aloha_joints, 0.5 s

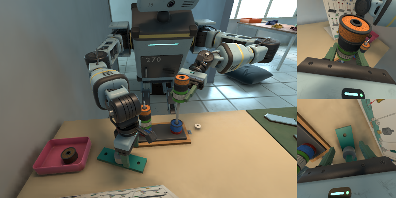R joints 115 15 -90 46 86 -86 -39, 676 -175 64, 0 -1 -100, 94 -34 0, 76. L joints 118 41 -94 126 25 -46 70, 538 18 212, 67 -62 -40, -68 -74 0, 52. Torso joints 360. Base. Camera 996 -117 511, -83 3 -56, 5 100 -2
[2.051, 0.723, -1.636, 2.202, 0.440, -0.797, 1.229, 0.47, 2.001, 0.257, -1.565, 0.807, 1.507, -1.497, -0.672, 0.69, 0.360, 0.000, 0.000, 0.000]

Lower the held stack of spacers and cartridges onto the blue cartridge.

[2.018, 0.721, -1.637, 2.200, 0.402, -0.796, 1.234, 0.44, 2.001, 0.257, -1.565, 0.807, 1.507, -1.497, -0.672, 0.69, 0.360, 0.000, 0.000, 0.000]
